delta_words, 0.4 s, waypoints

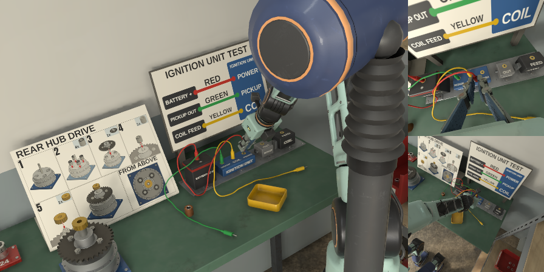R 47 761 1274, -33 78 53, 85 -1 53, 11. Base. Camera 861, -6 49 87, 99 12 0

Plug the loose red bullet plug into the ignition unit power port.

R right 2 down 11 away 40 tipleft 1 close 11 B500500500
